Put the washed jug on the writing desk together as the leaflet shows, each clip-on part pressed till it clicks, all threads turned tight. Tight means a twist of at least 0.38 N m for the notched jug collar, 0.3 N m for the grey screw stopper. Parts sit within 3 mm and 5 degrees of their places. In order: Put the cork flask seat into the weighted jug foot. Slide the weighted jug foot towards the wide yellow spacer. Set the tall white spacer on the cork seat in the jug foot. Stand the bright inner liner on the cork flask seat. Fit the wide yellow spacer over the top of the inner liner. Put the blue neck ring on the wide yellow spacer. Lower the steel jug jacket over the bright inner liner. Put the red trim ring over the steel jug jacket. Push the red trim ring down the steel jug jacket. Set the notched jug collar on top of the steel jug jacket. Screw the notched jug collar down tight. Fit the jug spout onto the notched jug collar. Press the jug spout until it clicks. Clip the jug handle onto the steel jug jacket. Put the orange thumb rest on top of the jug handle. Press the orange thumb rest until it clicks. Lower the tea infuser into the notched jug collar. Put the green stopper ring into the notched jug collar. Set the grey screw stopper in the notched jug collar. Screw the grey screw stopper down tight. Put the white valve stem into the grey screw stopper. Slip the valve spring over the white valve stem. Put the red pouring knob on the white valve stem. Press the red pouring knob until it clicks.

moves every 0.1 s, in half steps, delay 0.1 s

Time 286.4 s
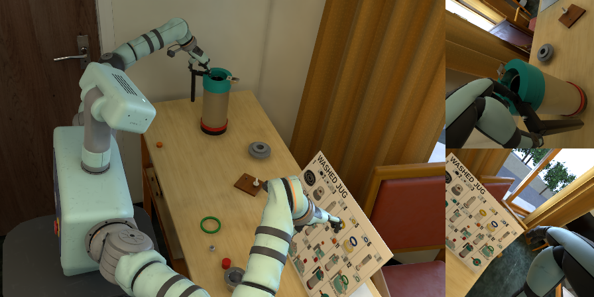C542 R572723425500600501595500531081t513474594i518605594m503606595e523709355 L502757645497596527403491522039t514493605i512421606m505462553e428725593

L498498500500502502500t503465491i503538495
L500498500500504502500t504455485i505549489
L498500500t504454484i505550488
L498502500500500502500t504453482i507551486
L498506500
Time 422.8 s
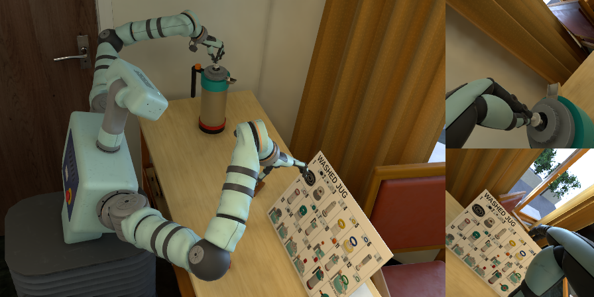C542 R557722469500600500595500532081t512468589i518610590m503610591e513719402 L516742641509599513406512469000t512463605i519460605m506452606e420725634

L498508498
L498508500
L498508500
L498508498
L498506498
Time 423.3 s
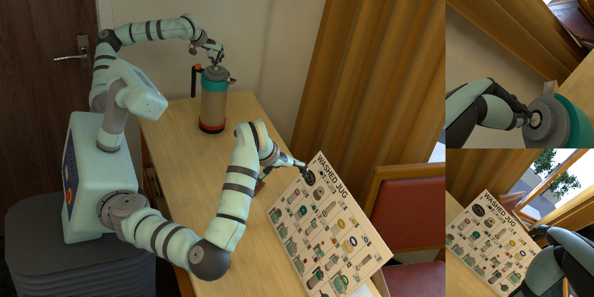C542 R557722469500600500595500532081t512468589i518610590m503610591e513719402 L516745641509599513406512469000t511463605i519460605m506452606e419725634

L498506498
L498508498
L498510498
L500508498
hold
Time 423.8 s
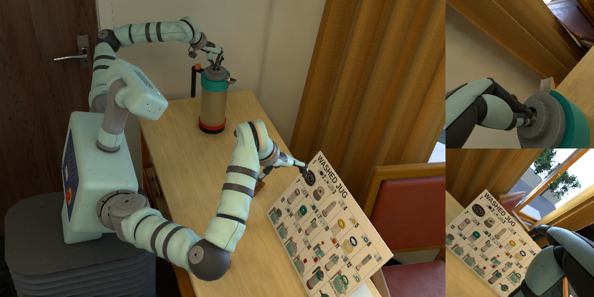C542 R557722469500600500595500532081t512468589i518610590m503610591e513719402 L516748641509599513406513469000t512463605i519460605m506452606e418726634

L498498498
hold
hold
hold
Lt501501500i501493501m500499499
